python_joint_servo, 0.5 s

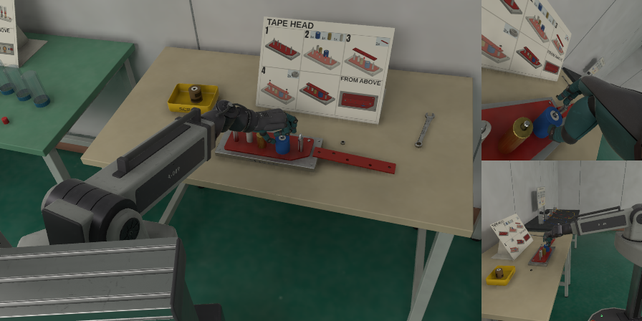R joints 28 74 17 -59 -42 77, 543 -386 91, 12 -34 -93, 31 -88 36, 53, tips 15 14 122, 24 82 123, 6 82 123, -9 31 77, -18 32 69. Torso joints 693. Base. Camera -508 -346 1058, 70 6 -71, -1 -100 -10
arm.servo_j([0.490, 1.297, 0.017, -1.032, -0.735, 1.348])
arm.gripper.move(0.053)
arm.move_thumb(0.015, 0.014, 0.122)
arm.move_index(0.024, 0.082, 0.123)
arm.move_middle(0.006, 0.082, 0.123)
arm.move_ring(-0.009, 0.031, 0.077)
arm.move_little(-0.018, 0.032, 0.069)
torso.move(0.693)
base.move(0.000, 0.000, 0.000)

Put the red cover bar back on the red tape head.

arm.servo_j([0.719, 1.427, 0.024, -0.350, -0.574, 0.473])
arm.move_index(0.024, 0.081, 0.123)
arm.move_little(-0.017, 0.032, 0.070)
